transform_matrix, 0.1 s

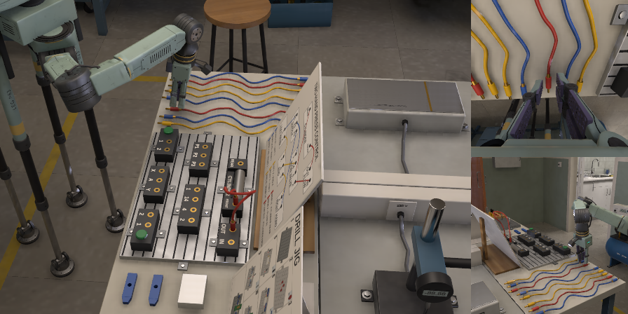R 561 170 47, -12 -14 -98, 56 -82 5, 24. Base. Camera 1672 -865 1199, -48 56 -68, 77 64 -2
matrix: 0.817 0.565 -0.118 0.561 0.549 -0.824 -0.143 0.170 -0.178 0.052 -0.983 0.047; gripper: 0.024
base: 0.000 0.000 0.000

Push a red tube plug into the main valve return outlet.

matrix: 0.814 0.568 -0.122 0.563 0.552 -0.821 -0.144 0.171 -0.182 0.050 -0.982 0.026
